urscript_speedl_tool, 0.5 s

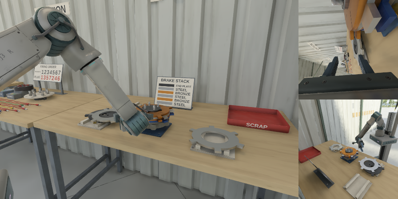R -139 261 734, -41 15 90, 6 99 -14, 54. Base. Camera 370, 0 27 96, 100 2 0

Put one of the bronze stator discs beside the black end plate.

speedl(in_tool([0.144, -0.028, -0.198, -0.28, 0.07, 0.02]), a=5)
rq_move(199)
set_base([0.000, 0.000, 0.000])
